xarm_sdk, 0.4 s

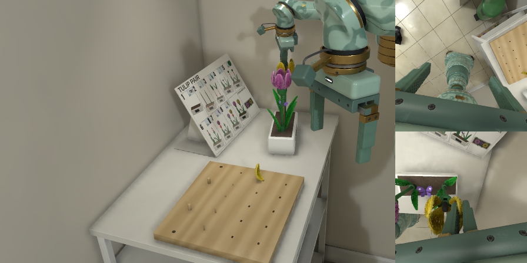R 75 -761 289, -6 -20 -98, -32 -93 21, 8. L 445 64 471, 0 0 -100, 0 -100 0, 110. Base. Camera 826 552 817, -25 -85 -47, -94 33 -10
right.set_servo_cartesian([74.7, -760.6, 289.4, 167.9, -0.2, -18.8])
right.set_gripper_position(59)
left.set_servo_cartesian([445.3, 64.2, 470.9, 180.0, 0.1, 0.1])
left.set_gripper_position(850)
base.move(0.0, 0.0, 0.0)

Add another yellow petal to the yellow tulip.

right.set_servo_cartesian([74.4, -760.9, 288.9, 167.9, -0.1, -18.8])
right.set_gripper_position(168)
left.set_servo_cartesian([445.5, 63.8, 470.9, 180.0, 0.1, 0.1])
